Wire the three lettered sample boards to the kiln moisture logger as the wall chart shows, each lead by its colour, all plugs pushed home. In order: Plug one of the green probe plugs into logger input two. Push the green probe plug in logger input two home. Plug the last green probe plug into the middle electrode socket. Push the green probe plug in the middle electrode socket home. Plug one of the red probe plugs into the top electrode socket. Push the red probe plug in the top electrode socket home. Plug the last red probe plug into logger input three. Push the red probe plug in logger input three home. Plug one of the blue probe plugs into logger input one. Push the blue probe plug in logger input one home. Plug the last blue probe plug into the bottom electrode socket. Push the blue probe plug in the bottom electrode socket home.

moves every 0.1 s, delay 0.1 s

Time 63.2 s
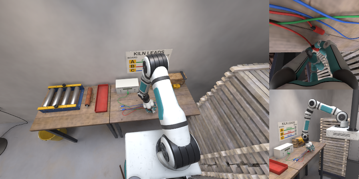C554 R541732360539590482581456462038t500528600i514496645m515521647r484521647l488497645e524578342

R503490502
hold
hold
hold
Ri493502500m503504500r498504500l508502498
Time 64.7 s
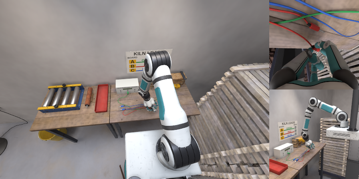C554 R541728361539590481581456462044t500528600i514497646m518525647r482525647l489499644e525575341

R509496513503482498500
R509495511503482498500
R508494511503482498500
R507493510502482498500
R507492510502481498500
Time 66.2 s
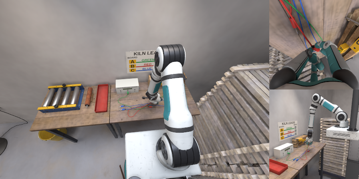C554 R553718381533588535578454543044t500528600i514497646m518525647r482525647l489499644e535564336

R508490509502483506500
R508490509502483505500
R508491509502484505500
R508491510502484504500
R508491510501484503500
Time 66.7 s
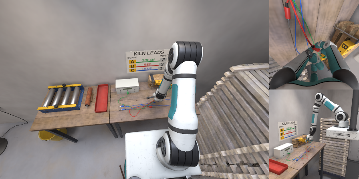C554 R556713386511588545565459564044t500528600i514497646m518525647r482525647l489499644e547559333

R507492509500484503500
R507492509500484501500
R507492510500484500500
R507492510499484499500
R507492511499484497500
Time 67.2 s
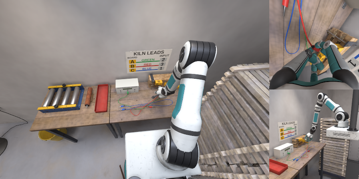C554 R559709392495588546545461580044t500528600i514497646m518525647r482525647l489499644e556558330

R507494512499484495500
R507495513499484494500
R507497514498484493500
R507500515498484492500
R506504514499487493500
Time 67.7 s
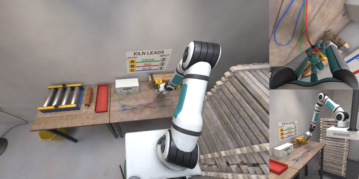C554 R563707399490590541515460590044t500528600i514497646m518525647r482525647l489499644e559558330

R504508512499492496500
R502507508500497498500
R501503503
hold
hold
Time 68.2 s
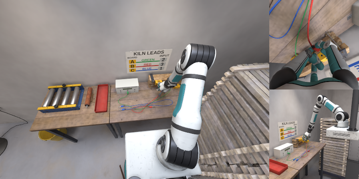C554 R565710405491592539501461592044t500528600i514497646m518525647r482525647l489499644e559563333

hold
hold
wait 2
R499499498
R499499498500499500500
hold
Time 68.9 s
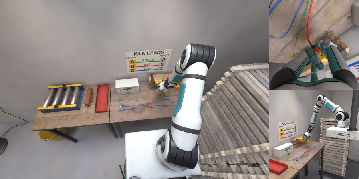C554 R564710405491592539500461592044t500528600i514497646m518525647r482525647l489499644e559562333

hold
Rm495494500r505493500
hold
Rm496494500
hold
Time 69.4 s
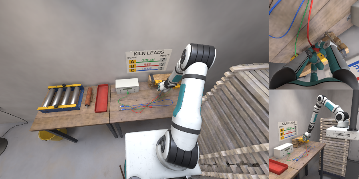C554 R564710405491592539500461592036t500528600i514497646m514520647r486520647l489499644e559562333

hold
hold
hold
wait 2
R504499502500499500500
R507498505500498500500
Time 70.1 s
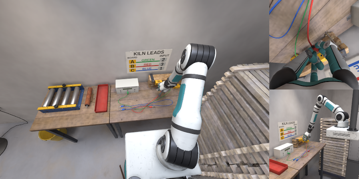C554 R564710405491592539500461592033t500528600i514497646m514518647r487518647l489498644e559562333

R509498506501497501500
R508498506501497501500
R504499507500498500500
R501498509
R499498510
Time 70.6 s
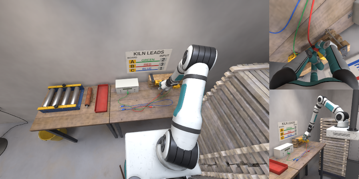C554 R568709409489591539496460592033t500528600i514497646m514518647r487518647l489498644e561564334

R499498510
R499498509
R499498508
R500498506
hold
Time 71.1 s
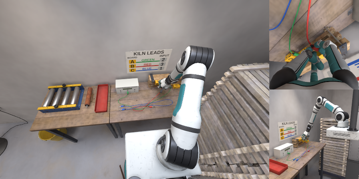C554 R567709414489592539496461592033t500528600i514495646m514518647r487518647l489496645e561566336

hold
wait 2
Ri506498500l494498500
hold
Ri506498500l494498500
Ri507498500l493498500
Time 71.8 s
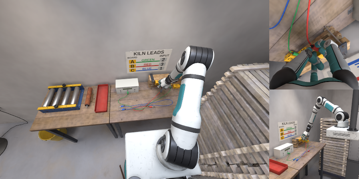C554 R567709415489591539496460592033t500528600i517494645m514518647r487518647l486495644e561566336

R500499499i504499501l493498501
Ri501500501l496498502
Rl498499502
Rl500500501
hold
hold
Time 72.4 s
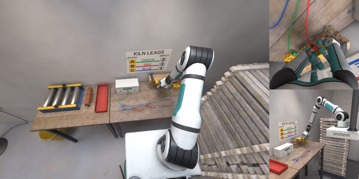C554 R567709415489591539496460592033t500528600i522493646m514518647r487518647l478493646e561566336

R499499497503499501500
R499500494505499501500
R500500493505500500500
R501501494505500500500
R500501494506500501500
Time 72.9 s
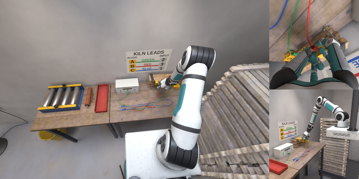C554 R567709413488589544496455589033t500528600i521493646m514518647r487518647l478493646e561566335

R500501493507500501500
R500501491508500501500
R501500492508500501500
R501500495505500500500
hold
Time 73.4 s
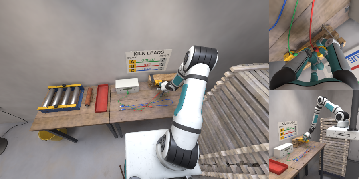C554 R567709410486582555497444583033t500528600i521493646m514518647r487518647l478493646e563565334

R500499499
hold
Ri493502500l507502500
hold
Ri493502500l507502500
Ri493502500l507502500
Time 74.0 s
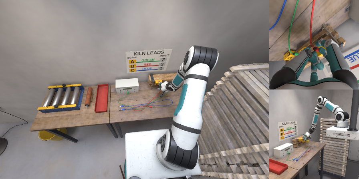C554 R567709410487582556496443582033t500528600i517494647m514518647r487518647l483494647e564565334

Ri493502500l507502500
Ri493502499l506502499
Ri496501500l504502500
Ri498501500l503501500
Ri497501499l505502499
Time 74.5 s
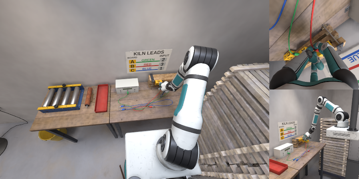C554 R567709410487582556496443582033t500528600i509497647m514518647r487518647l490497647e564565334

Rl507503498
Ri495502497l509503496
Ri493502496l509503495
Ri491503495
Ri489502494l506502496
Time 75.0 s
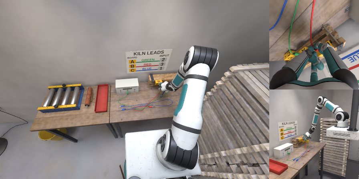C554 R567709410487582556496443582033t500528600i510498647m514518647r487518647l492498648e564565334

R500499503i488502493l504501497
R499499505i487502493l503500498
R499499507501500500500
R499498508
R499497509
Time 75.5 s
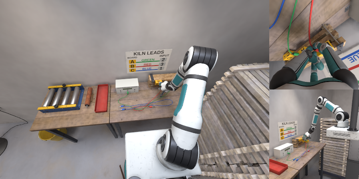C554 R567709412487582556496443582033t500528600i507494647m514518647r487518647l490495648e563566335

R500498510
R500499509
R500498510i504507501
R500498512i506510501r501501499
R499499513i506510501
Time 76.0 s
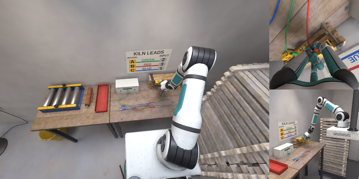C554 R567709415487582555496444583033t500528600i507492647m514518647r487518647l490491649e563567336

Ri502511499
Ri495512496r500500501
Ri491507494
hold
hold
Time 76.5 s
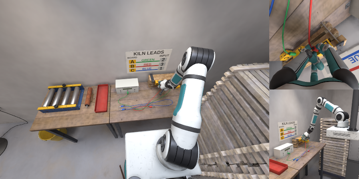C554 R566710416487582556496444582033t500528600i512504647m513518647r487519647l492489648e562567336

Rr500499499
R501498502
R501498498i494502496r500499498
R501498493
R501498494i493501496r501499499l504508497
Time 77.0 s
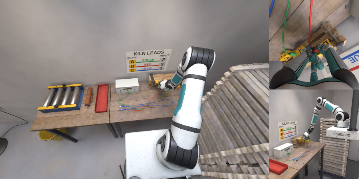C554 R566710415487582556496443582033t500528600i512505646m513519647r486518646l491491648e563567336

R501498496i494500497r502500500l506505496
hold
R501498498
Ri507498501r501500501l493498501
hold
hold
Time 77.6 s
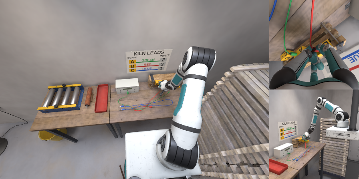C554 R567710414486582556496443582034t500528600i512505646m513519647r487518646l490493648e563567335

Ri506495500l493499500
Ri504493500l495501499
Ri502492500
Rl499502499
Ri500497500
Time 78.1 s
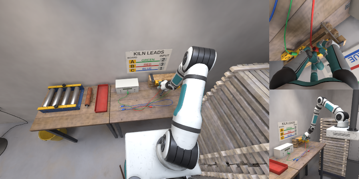C554 R567709414487582556496443582033t500528600i520497646m513518647r487518647l481492648e563567335

hold
Ri500499500
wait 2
R501499494
R501499490
R501499492
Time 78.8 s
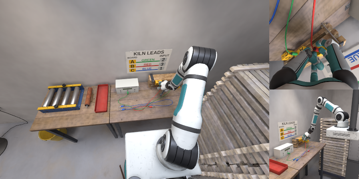C554 R567709413487582556496443582033t500528600i519494646m513518647r487518647l481494647e563566335

hold
hold
hold
Ri493502500l507502500
hold
Ri493502500
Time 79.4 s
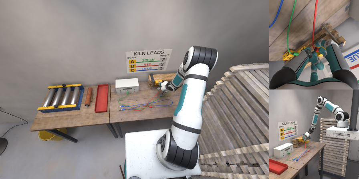C554 R567709411487582556496443582033t500528600i517495647m513518647r487518647l484495648e563566335

Ri493502499l506502499
Ri493502499l506502499
Ri496501500
hold
hold
Ri498501499l504502498
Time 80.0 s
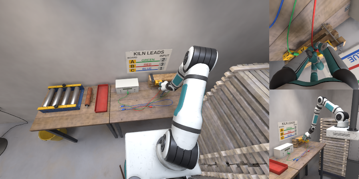C554 R567709411487582556496443582033t500528600i509497647m513518647r487518647l491497647e563566335

Rl505502498
Rl506503497
Rl507503496
Rl507503495
R499499502l508503495
R499499505
R499498507
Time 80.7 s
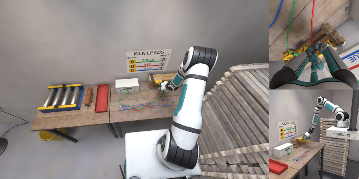C554 R567709412487582556496443582033t500528600i510496647m513518647r487518647l492497647e563566335

R499497508l507505495
R499497509l507508495
R499497510l506512495
R498498510i496504498
R498499509i493507497l506513495
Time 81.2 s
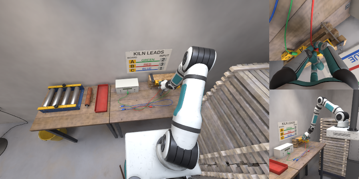C554 R567709415487582556496443582033t500528600i511495648m513518647r487518647l492497647e563567336

R498499506i491508495l506513494
Ri491509495l507513494
Ri489510492
Ri489510492l508511494
R499498505l509510494
R500498501
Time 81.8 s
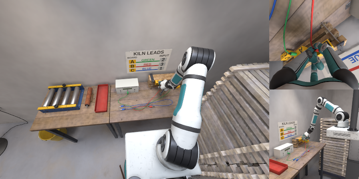C554 R566710416487582555496444583033t500528600i509498648m513518647r487518647l491499647e562567337

R500498497
R500498497
hold
Ri497492499r500500499l502490499
Ri496490498l502489499
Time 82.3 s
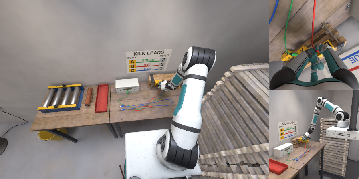C554 R567710414487582556496443582033t500528600i509502647m513518647r487518647l491503647e563567335

Ri505492501m502503500r497503499l495492501
Ri507499501r497503500l493500501
Ri509505501l490508501
Ri507502500l492503500
R500499499i503499499l497499499
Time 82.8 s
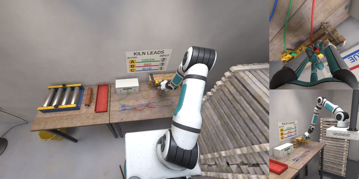C554 R567709414487582556496443582037t500528600i515496648m515521647r485521646l484497648e563567335

Rl500496499
Ri500498499l501497499
Rl501498500
hold
Ri500499500
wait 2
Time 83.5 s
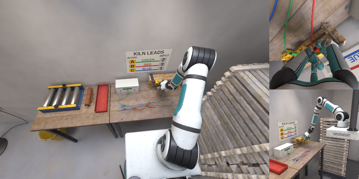C554 R567709414487582556496443582038t500528600i518495646m515521647r484521646l482495647e563567335

hold
R501492492
R501486484500501500500l500499500
R498485477500505502500
R495488475500511504500
R492493476499515505500
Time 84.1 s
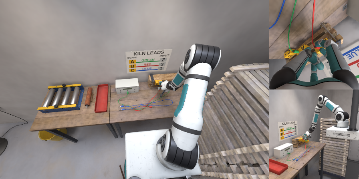C554 R567705408487581557500443582038t500528600i518494646m515521647r484521646l482494647e563561331

R490498479499517505500
R488503481499518504500
R487506482499518503500
R486508483499519501500
R486508485499519500500
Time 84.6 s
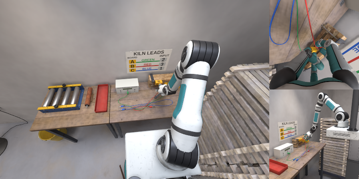C554 R561705397499582558530445578038t500528600i518494646m515521647r484521646l482494647e556557329

R487508486498519499500
R487509486498519499500
R487509487498519498500
R487509487497519497500
R487508487497519497500
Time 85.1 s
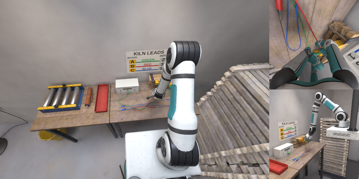C554 R555710390520583552555447565038t500528600i518494646m515521647r484521646l482494647e542559332

R488508487498519498500
R489508487497519498500
R489508488497519499500
R489508488497519500500
R489508488497519500500
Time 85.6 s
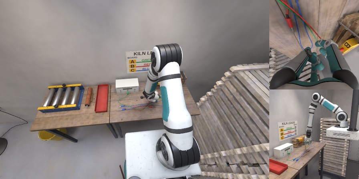C554 R548715383539584537572447545038t500528600i518494646m515521647r484521646l482494647e529563334

R489508489497519501500
R490508488496519503500
R490508488496518504500
R490508488496518504500
R490508488496517504500
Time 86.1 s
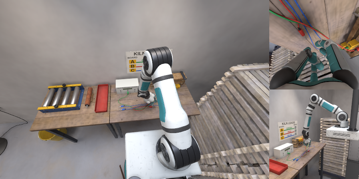C554 R542720377546587516585452520038t500528600i518494646m515521647r484521646l482494647e522568336

R490507490497514504500
R495504493498509502500
hold
R501499499
hold
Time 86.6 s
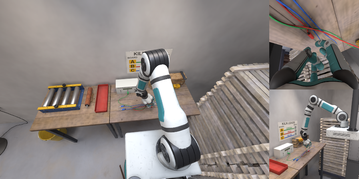C554 R538723372544590502590456504038t500528600i518494646m515521647r484521646l482494647e521571337

hold
hold
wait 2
R502500499
hold
hold
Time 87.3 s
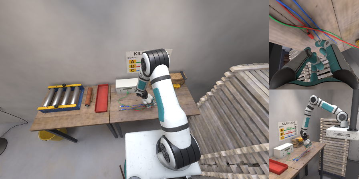C554 R538723372544590502590456504038t500528600i518494646m515521647r484521646l482494647e521571337

hold
R497504501500501500500
R493510503500502500500
R490517505500503501500
R489521506500504501500
R492521504500504500500
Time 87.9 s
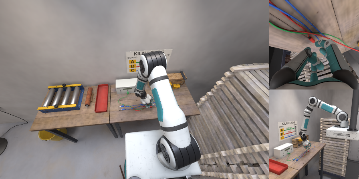C554 R535727374544590501590456502038t500528600i518494646m515521647r484521646l482494647e519575339

R497520501
R500515500
R501510499
R504505496
R507502494
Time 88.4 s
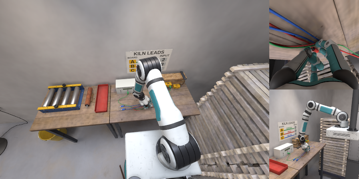C554 R533737375544590499590456499038t500528600i518497646m515521647r484521646l482494647e517585343

R509501492
R510501492
R510502494
R510502496l499500500
R508502497
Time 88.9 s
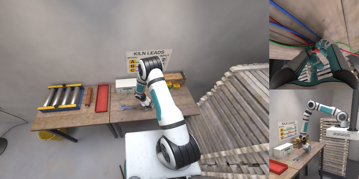C554 R536737373544590500590456499038t500528600i518496646m515521647r484521646l483494646e519584343

hold
Rl498500501
hold
Rl498499502
Rl498499502
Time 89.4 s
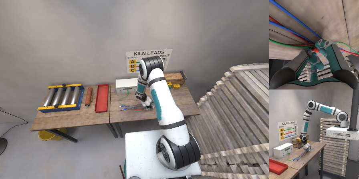C554 R537737373544590500590456499038t500528600i517495645m515521647r484521646l483495646e520584343

Rl498498502
hold
R504501497
R504495497l497497501
R503489498l496498501
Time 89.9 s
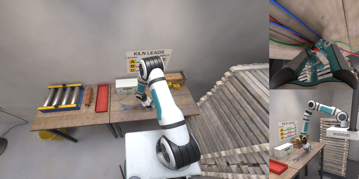C554 R538737373544590499590456499038t500528600i517495645m515521647r484521646l483494647e520583343

R503482498l499500499
R504479497500499500500l501501499
R506483497l502502499
R507489496500499500500
R505494497
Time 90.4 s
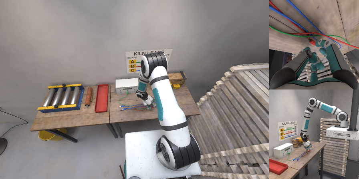C554 R539729372544590500590456500038t500528600i518494646m515521647r484521646l481493647e521576340

hold
R501499500
hold
hold
hold
